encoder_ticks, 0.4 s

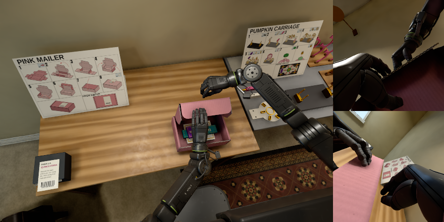R joints 41 21 -38 77 89 -67 -60, 547 -2 207, 3 36 -93, 11 92 36, 0, tips 11 31 104, 19 42 105, 3 43 106, -10 42 102, -23 43 92. L joints 0 19 -51 97 -113 -47 123, 464 32 187, 93 -23 -30, -30 0 -95, 53, tips 12 -6 104, 17 -71 105, 4 -72 105, -11 -72 102, -24 -75 91. Torso joints 809. Base. Camera 176 286 925, 41 -14 -90, -20 -98 6
2511,2285,1617,2921,3057,1289,1361,0,11,31,104,19,42,105,3,43,106,-10,42,102,-23,43,92,2052,2259,1462,3153,760,1508,3453,53,12,-6,104,17,-71,105,4,-72,105,-11,-72,102,-24,-75,91,809,0,0,2048

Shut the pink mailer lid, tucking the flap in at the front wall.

2425,2344,1593,3101,3023,1345,1451,0,12,36,104,18,42,105,4,42,105,-10,42,102,-23,43,92,1952,2275,1468,3230,818,1531,3370,51,13,-6,104,17,-72,105,4,-68,105,-10,-71,103,-23,-75,92,808,0,0,2048
